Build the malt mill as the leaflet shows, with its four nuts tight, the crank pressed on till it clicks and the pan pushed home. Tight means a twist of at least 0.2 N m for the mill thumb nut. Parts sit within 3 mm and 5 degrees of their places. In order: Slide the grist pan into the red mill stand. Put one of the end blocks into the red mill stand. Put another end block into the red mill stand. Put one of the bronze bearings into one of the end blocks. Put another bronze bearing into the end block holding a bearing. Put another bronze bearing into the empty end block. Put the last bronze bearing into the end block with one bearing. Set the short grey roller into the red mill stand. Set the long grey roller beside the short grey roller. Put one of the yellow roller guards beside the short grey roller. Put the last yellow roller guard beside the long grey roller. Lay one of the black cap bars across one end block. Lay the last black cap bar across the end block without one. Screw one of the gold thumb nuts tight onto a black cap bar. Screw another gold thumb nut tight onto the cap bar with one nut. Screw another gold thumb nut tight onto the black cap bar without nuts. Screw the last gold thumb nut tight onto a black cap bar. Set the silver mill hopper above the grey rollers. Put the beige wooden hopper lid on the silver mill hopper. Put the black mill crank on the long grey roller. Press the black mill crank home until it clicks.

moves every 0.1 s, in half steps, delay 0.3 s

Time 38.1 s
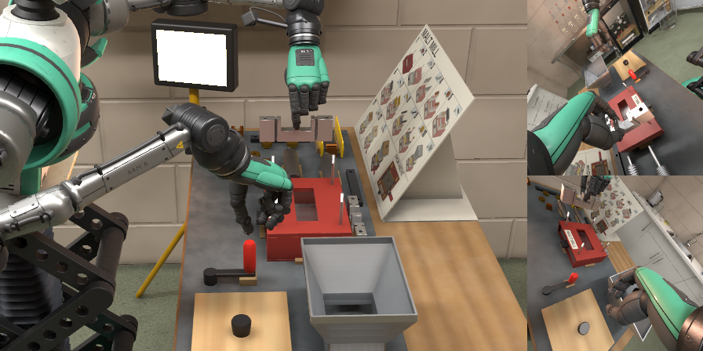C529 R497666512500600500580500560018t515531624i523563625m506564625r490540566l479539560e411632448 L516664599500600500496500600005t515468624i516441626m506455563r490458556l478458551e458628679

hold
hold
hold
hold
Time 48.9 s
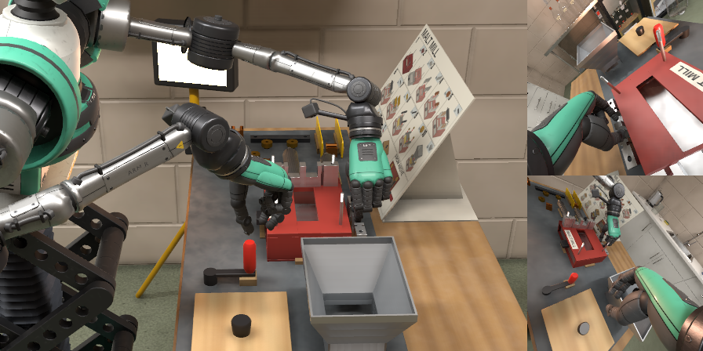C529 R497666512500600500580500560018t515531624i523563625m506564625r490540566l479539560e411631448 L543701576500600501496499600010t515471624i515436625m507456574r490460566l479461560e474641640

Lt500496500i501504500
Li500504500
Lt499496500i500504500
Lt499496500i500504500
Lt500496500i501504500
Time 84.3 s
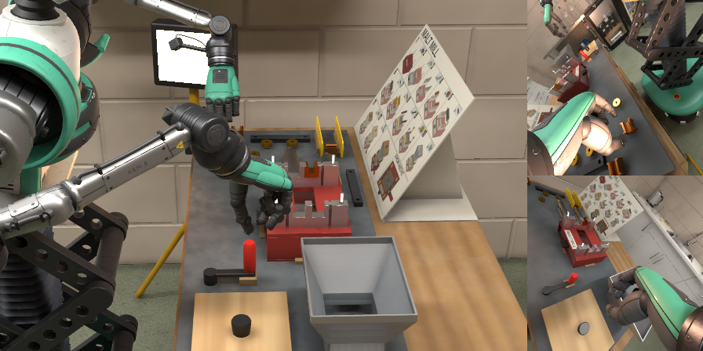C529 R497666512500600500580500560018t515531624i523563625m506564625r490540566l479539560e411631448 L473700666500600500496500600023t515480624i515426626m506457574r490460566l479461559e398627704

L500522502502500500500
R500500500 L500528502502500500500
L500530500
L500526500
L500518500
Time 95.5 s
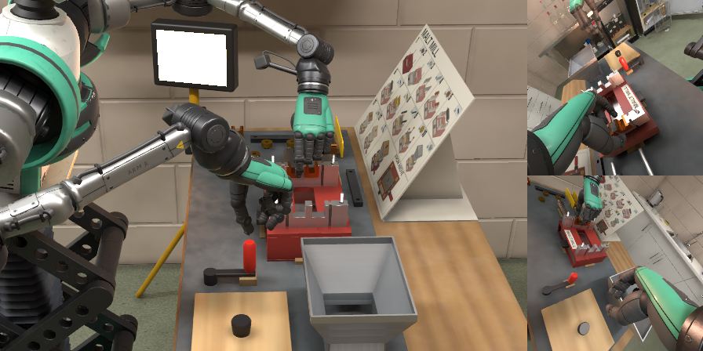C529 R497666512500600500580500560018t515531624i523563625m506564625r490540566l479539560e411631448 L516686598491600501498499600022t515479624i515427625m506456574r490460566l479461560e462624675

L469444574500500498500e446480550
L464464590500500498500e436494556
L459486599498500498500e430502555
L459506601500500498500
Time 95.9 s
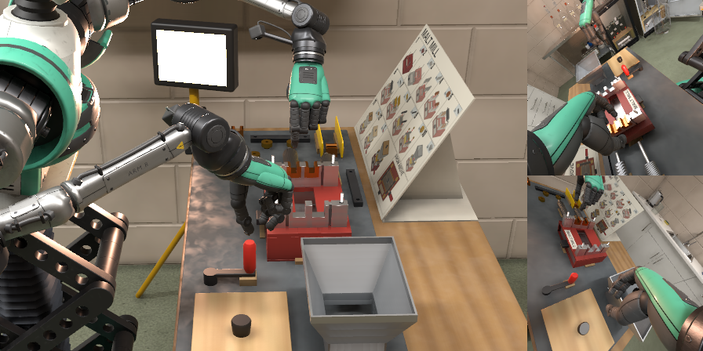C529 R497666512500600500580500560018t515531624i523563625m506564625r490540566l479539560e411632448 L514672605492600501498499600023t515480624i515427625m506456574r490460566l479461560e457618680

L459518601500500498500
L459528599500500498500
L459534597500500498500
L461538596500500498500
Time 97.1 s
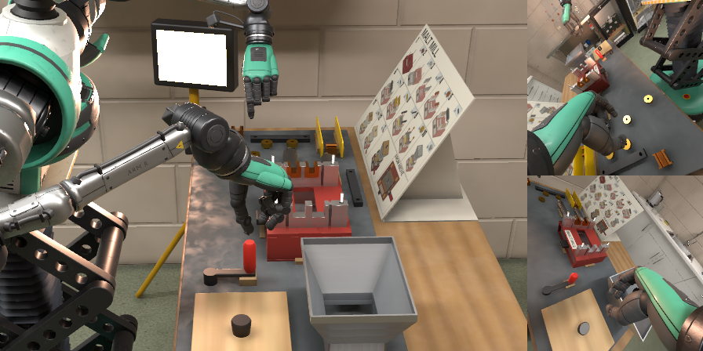C529 R497666513500600500580500560018t515531624i523563625m506564625r490540566l479539560e411631448 L492688665498600499497501600023t515480624i515427625m506456574r490460566l479461560e417625703

L486538535
L493524516
L500510502
hold
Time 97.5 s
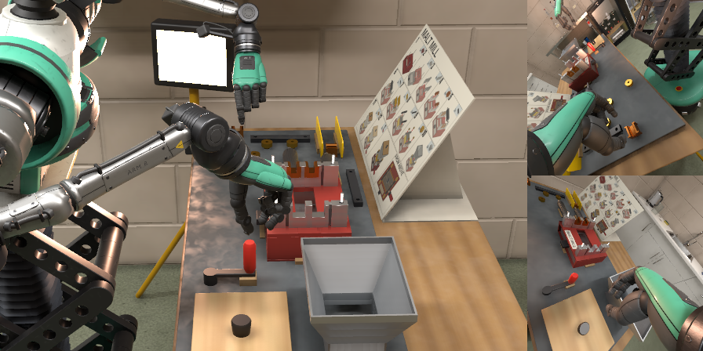C529 R497666513500600500580500560018t515531624i523563625m506564625r490540566l479539560e411631448 L487698679500600500496500600023t515480624i515427625m506456574r490460566l479461560e411626704

hold
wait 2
L500504500
L500510500
L500522500502500500500
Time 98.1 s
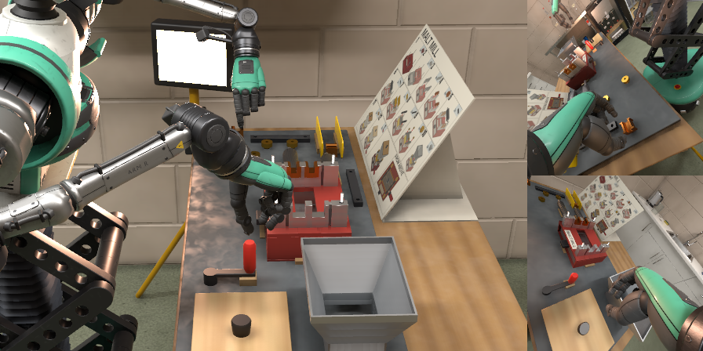C529 R497666513500600500580500560018t515531624i523563625m506564625r490540566l479539560e411631448 L486700680500600500496500600023t515480624i515427625m506456574r490460566l479461560e411627704

L502528500
L500530500
L500524500
L498518500
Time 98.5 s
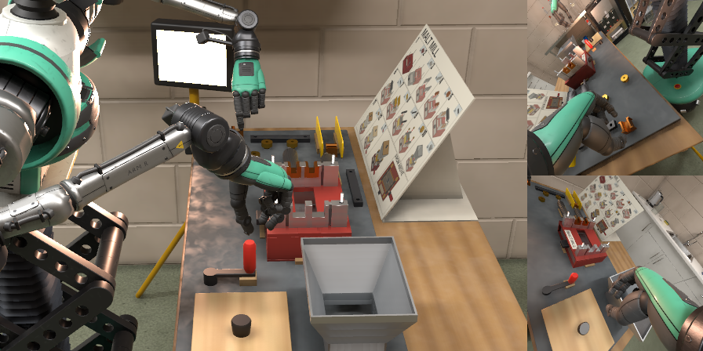C529 R497666513500600500580500560018t515531624i523563625m506564625r490540566l479539560e411631448 L487702680500600501496499600023t515480624i515427625m506456574r490460566l479461560e411627704

L500510500
hold
hold
Lt500498500i499503500
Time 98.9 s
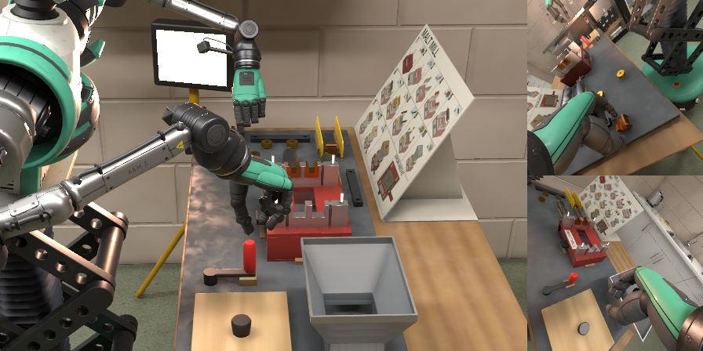C529 R497666513500600500580500560018t515531624i523563625m506564625r490540566l479539560e411631448 L487708680500600501496499600023t515480624i515427625m506456574r490460566l479461560e413628703

Lt500495500i499505500
Li500505500
Lt500496500i500506500
Lt500497501i500506500
Lt500497501i500506500
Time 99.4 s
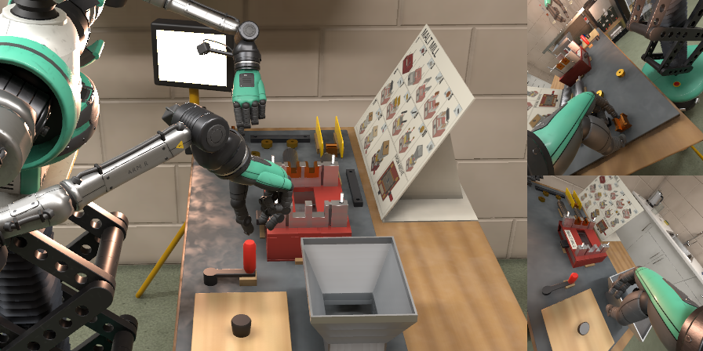C529 R497666513500600500580500560018t515531624i523563625m506564625r490540566l479539560e411631448 L487708680500600501496499600020t515478624i515429626m506456574r490460566l479461560e414628703

Lt500496500i501506500
Lt500494500i500500499
Lt500496499i501505499
Lt501489497i502513496m500500498r500500498l500500498
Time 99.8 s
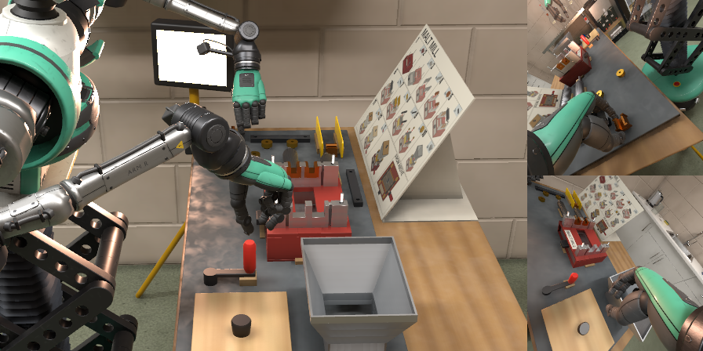C529 R497666513500600500580500560018t515531624i523563625m506564625r490540566l479539560e411631448 L487708680500600501496499600013t515474625i515435626m506456574r490460566l479461560e414628703

Lt502483494i503520493m500500497r500500497l500500497
Lt502480493i503521492m500500497
Lt502479493m500500497r500500497l501500497
Lm500500497r500500497
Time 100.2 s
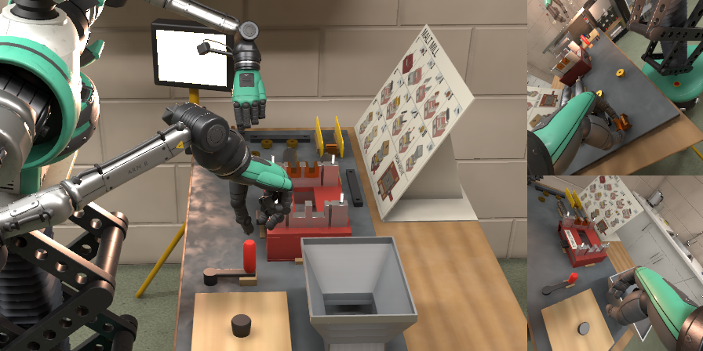C529 R497666513500600500580500560018t515531624i523563625m506564625r490540566l479539560e411631448 L487708680500600501496499600010t515471625i515437626m506456574r490460566l479461559e413628703

Lm500500497l501499498
Lm500500497r500500497l500500498
hold
L500498500m500500497r499499497l500500498
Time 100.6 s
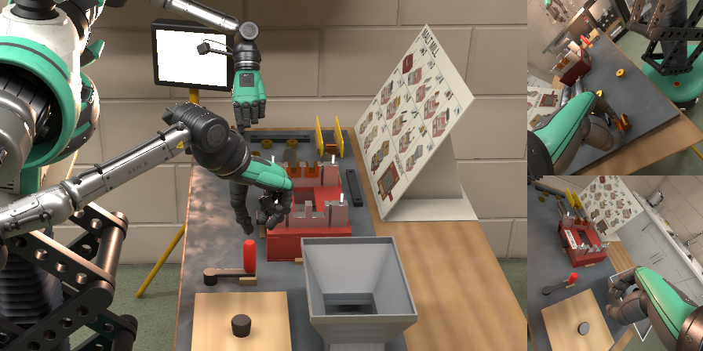C529 R497666513500600500580500560018t515531624i523563625m506564625r490540566l479539560e411631448 L487708680500600501496499600009t515471624i515438625m507456570r491460561l479461556e413628703

L500492500
L500480498m500500497l500499498
L503460488
L506440476m500499498r500499499l500499499
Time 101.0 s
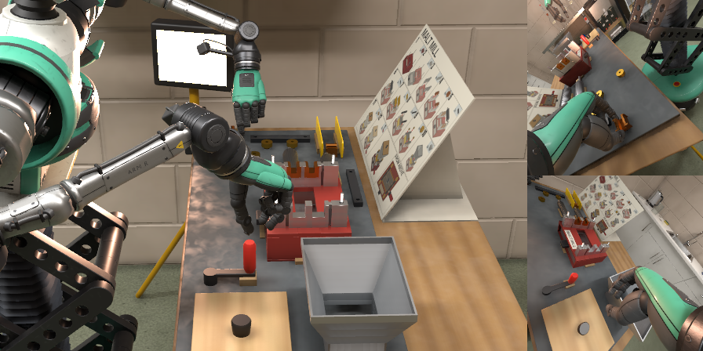C529 R497666513500600500580500560018t515531624i523563625m506564625r490540566l479539560e411631448 L487708680500600501496499600009t515471624i515438625m507456566r490460558l479460553e413628703

L513428457
L518426437
L523430421r500499499l500499499
L526438414
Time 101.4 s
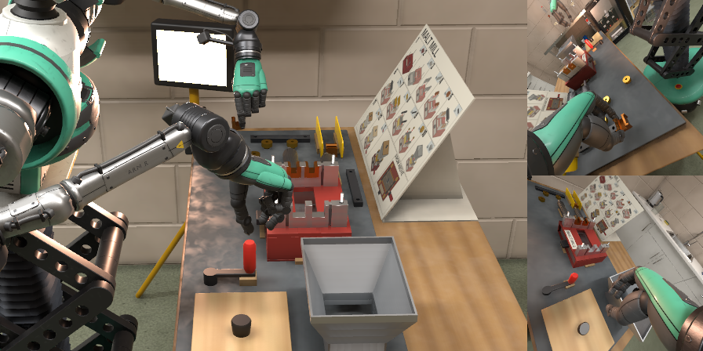C529 R497666513500600500580500560018t515531624i523563625m506564625r490540566l479539560e411631448 L487699677500600501496499600009t515471624i515438625m507455563r490459557l478459552e412627704

L528446408
L528454406
L529460404
L529466402e555492488
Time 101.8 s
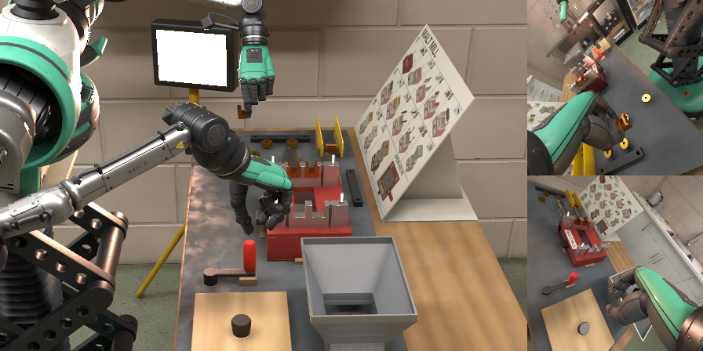C529 R497666512500600500580500560018t515531624i523563625m506564625r490540566l479539560e411631448 L492686661500600501496499600009t515471624i515438625m507455563r490458556l478458551e414625703

L529470398e563488482
L531472398e566488478
L529476398e570492473
L531480398e570492469
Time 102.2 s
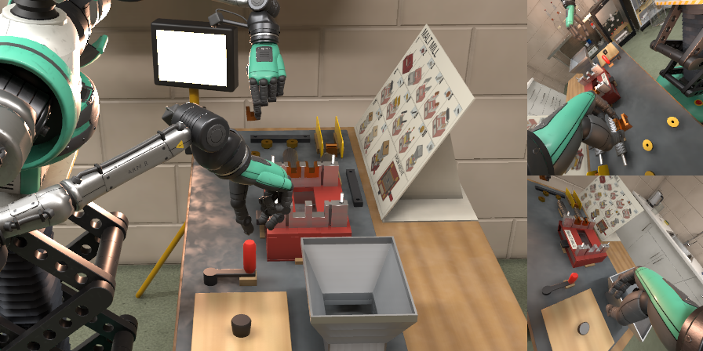C529 R497666513500600500580500560018t515531624i523563625m506564625r490540566l479539560e411631448 L497678640500600501496499600009t515471624i515438625m507455563r490458556l478458551e424625701

L531484396e575492461
L531486396e571490457
L529490396e572494451
L529492396e570494445
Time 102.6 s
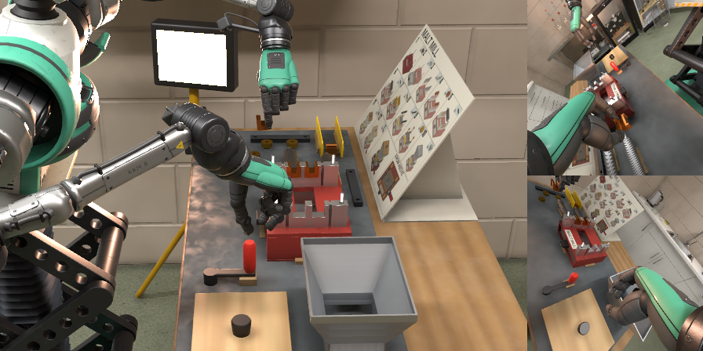C529 R497666513500600500580500560018t515531624i523563625m506564625r490540566l479539560e411631448 L503674619500600501496499600009t515471624i515438625m507455563r490458556l478458551e438623695

L531498396e568494439
L533498396e563492434
L531504396498500498500e561496426
L531508398e555502424
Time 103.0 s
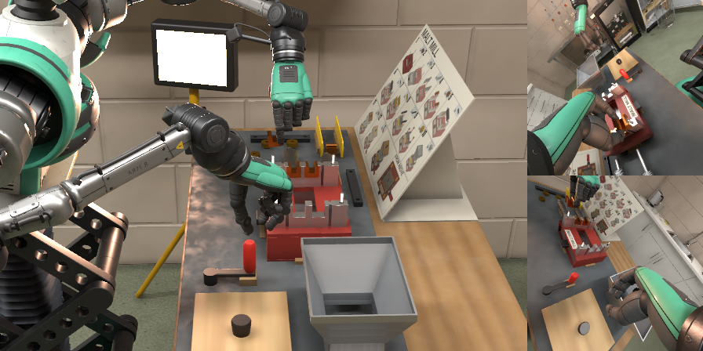C529 R497666513500600500580500560018t515531624i523563625m506564625r490540566l479539560e411631448 L508672597500600501496499600009t515471624i515438625m507455563r490458556l478458551e453621684

L529518400e549506421
L528526408e543512423
L523530427e530514438
L515530453e519516457
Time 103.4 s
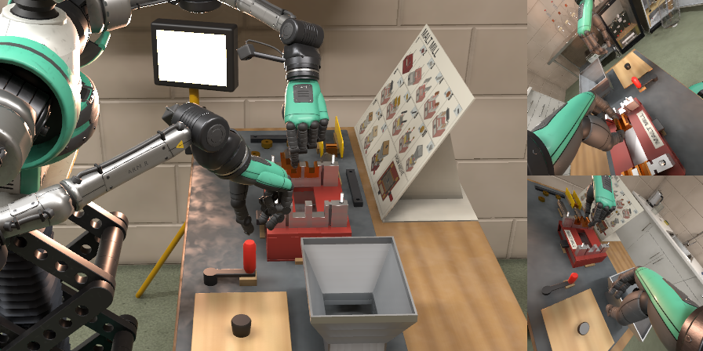C529 R497666512500600500580500560018t515531624i523563625m506564625r490540566l479539560e411631448 L514673575500600501496499600009t515471624i515438625m507455563r490458556l478458551e466620669

L507522478e507510478
L502514494
hold
L500502500498500500500
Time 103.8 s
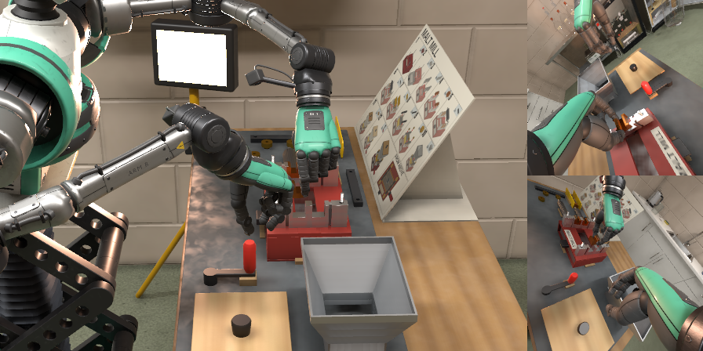C529 R497666512500600500580500560018t515531624i523563625m506564625r490540566l479539560e411631448 L518679562500600501496499600009t515471624i515438625m507455563r490458556l478458551e472622655

L500500500
hold
hold
hold
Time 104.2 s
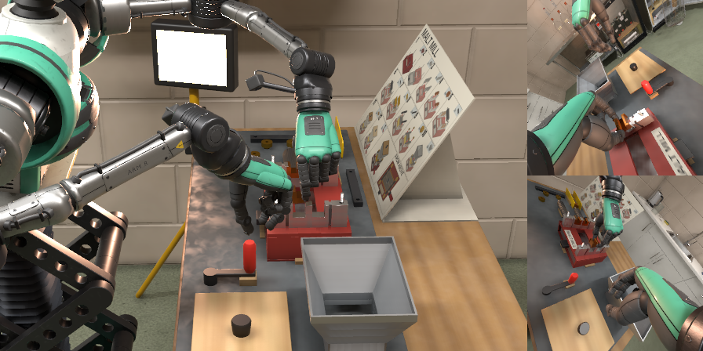C529 R497666512500600500580500560018t515531624i523563625m506564625r490540566l479539560e411631448 L518680561500600500496500600009t515471624i515438625m507455563r490458556l478458551e473624654

hold
L500500498499500510500
L500502496501502518500
L500504496501502514500
hold
L500502500
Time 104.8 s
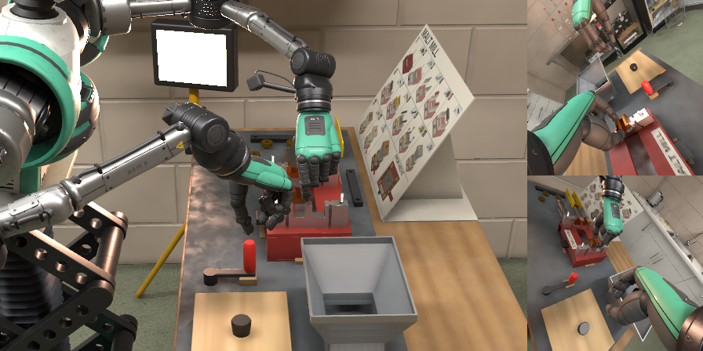C529 R497666513500600500580500560018t515531624i523563625m506564625r490540566l479539560e411631448 L518680561498600500496500600009t515471624i515438625m507455563r490458556l478458551e473624653

L500502502
L500504502
L500506502
hold
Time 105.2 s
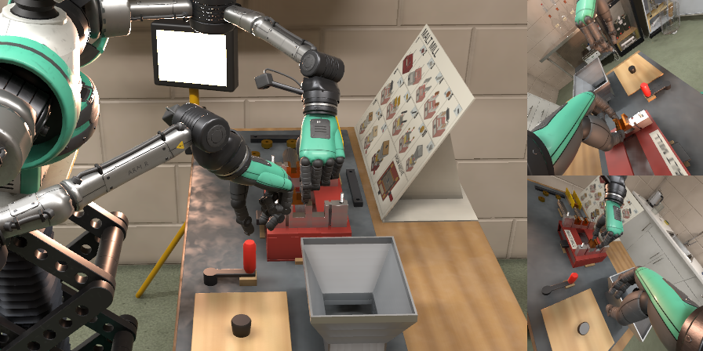C529 R497666512500600500580500560018t515531624i523563625m506564625r490540566l479539560e411631448 L518681561492600500497500600009t515471624i515438625m507455563r490458556l478458551e474626651

L498502498
L498500498
L500502498
L502502500
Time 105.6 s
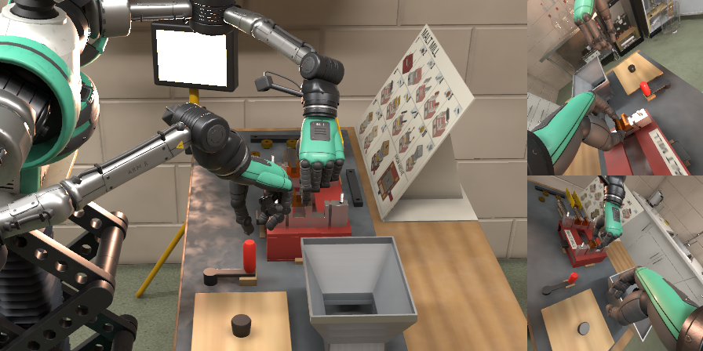C529 R497666512500600500580500560018t515531624i523563625m506564625r490540566l479539560e411631448 L518682561492600500497500600009t515471624i515438625m507455563r490458556l478458551e473626651

hold
L500502502
L498502504
L498504502
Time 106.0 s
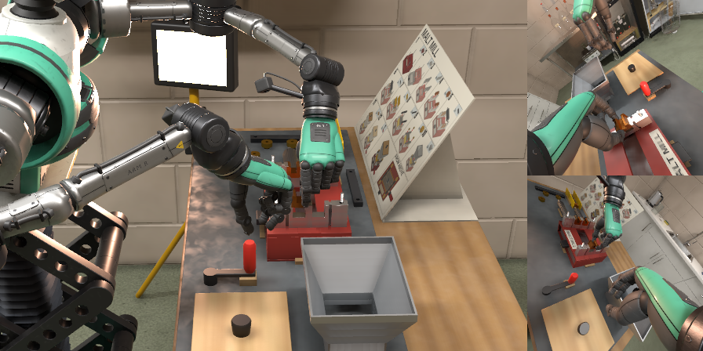C529 R497666512500600500580500560018t515531624i523563625m506564625r490540566l479539560e411631448 L518683561492600500497500600009t515471624i515438625m507455563r490458556l478458551e474627651

L500506500
L500504498
hold
hold
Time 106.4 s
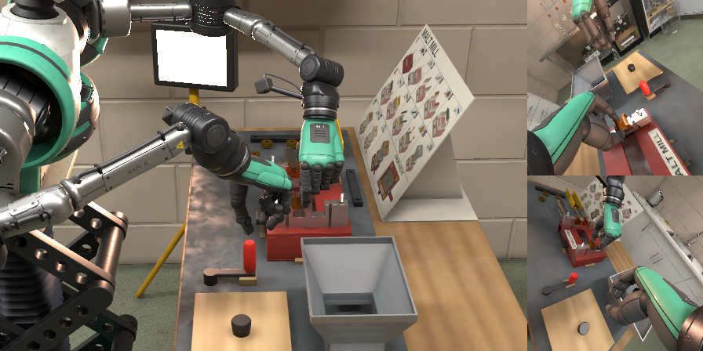C529 R497666512500600500580500560018t515531624i523563625m506564625r490540566l479539560e411631448 L518683561492600500497500600009t515471624i515438625m507455563r490458556l478458551e473627651

hold
hold
hold
L500502500
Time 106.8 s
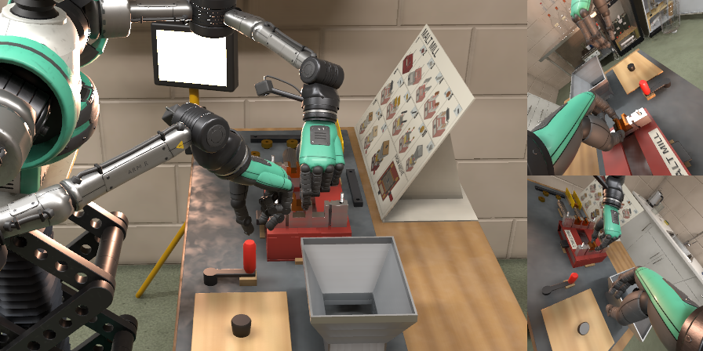C529 R497666512500600500580500560018t515531624i523563625m506564625r490540566l479539560e411631448 L518684561492600500497500600009t515471624i515438625m507455563r490458556l478458551e474627651

L500508500
L498512502
L498514502
L500514500
L500512500
L500508500
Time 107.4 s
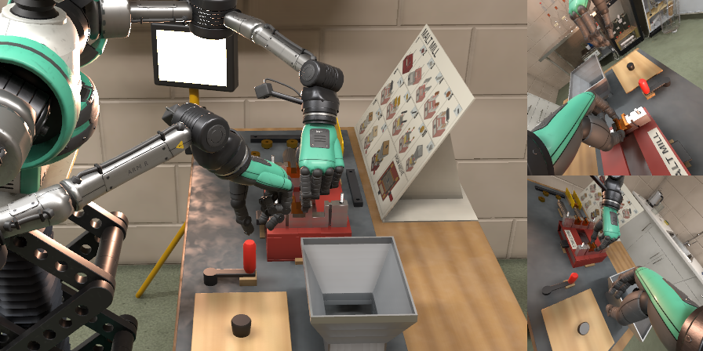C529 R497666512500600500580500560018t515531624i523563625m506564625r490540566l479539560e411631448 L518686561492600500497500600009t515471624i515438625m507455563r490458556l478458551e474628651

hold
hold
Lt502485495i502515495r500499500
Lt501495499i501505499r500499500
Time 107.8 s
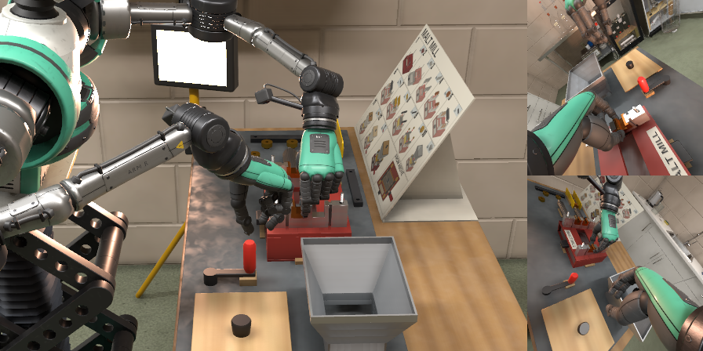C529 R497666512500600500580500560018t515531624i523563625m506564625r490540566l479539560e411631448 L518688561492600500497500600009t515471624i515438625m507455563r490458556l478458551e473629650

Lt500501500i500499500r500501500
Lt500501500i500499500r500501500
Lt500501500i500498500
Lt500502500i500498500
Lt500505500i500494500m500500502r500500501l500501501
Lt500506500i500493500m500499504r500500504l501503503
Lt500504500m500502507r500501504l500501504
Lm499502508r500501507l500501503
